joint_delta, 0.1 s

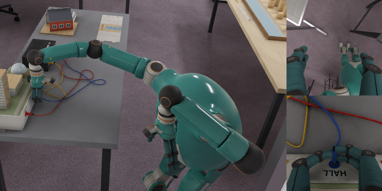R joints 112 78 -79 62 -81 93 126, 605 -445 913, -1 -1 -100, 44 90 -1, 4, tips 0 -11 128, 12 9 130, -12 11 130. L joints 156 93 -86 112 -52 111 -32, 371 277 1121, 0 0 -100, 0 -100 0, 126, tips 0 75 145, 12 -74 147, -12 -74 147. Torso joints 372. Base. Camera 899 954 1951, -44 -69 -58, -87 48 10

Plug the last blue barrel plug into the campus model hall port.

R501486499469496502483496t500521484i500481488m500480488 L499499500499500500500500 B500500500
